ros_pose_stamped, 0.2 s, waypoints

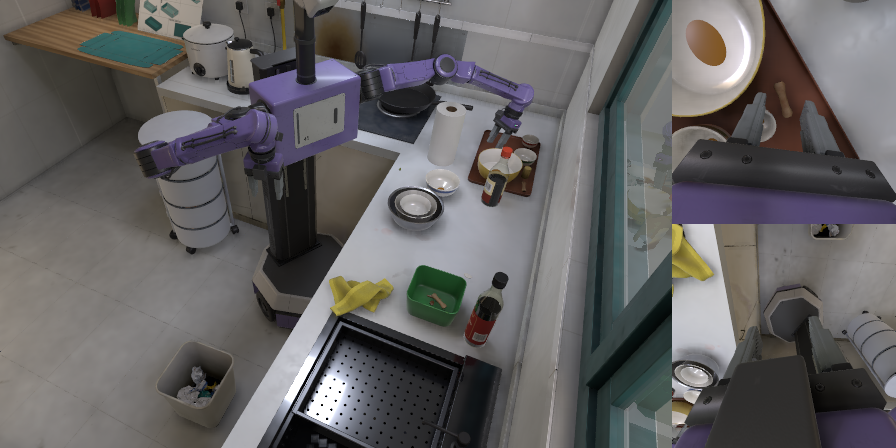R 331 -310 1076, 0 0 -100, -71 -71 0, 60. L 334 719 852, -6 -30 -95, -98 20 0, 43. Base. Camera 1217 -709 1899, -58 42 -70, 57 82 2
right_pose: {position: {x: 0.3311, y: -0.3098, z: 1.0764}, orientation: {x: -0.924, y: 0.382, z: -0.001, w: 0.000}}
right_gripper: {position: 0.0596}
left_pose: {position: {x: 0.3337, y: 0.7185, z: 0.8515}, orientation: {x: 0.624, y: -0.766, z: 0.100, w: 0.121}}
left_gripper: {position: 0.0434}
base: {forward: 0.0000, left: 0.0000, turn_left: 0.000}

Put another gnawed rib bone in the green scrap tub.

right_pose: {position: {x: 0.3310, y: -0.3097, z: 1.0765}, orientation: {x: -0.924, y: 0.382, z: -0.001, w: 0.000}}
left_pose: {position: {x: 0.3314, y: 0.7090, z: 0.8263}, orientation: {x: 0.623, y: -0.766, z: 0.100, w: 0.121}}
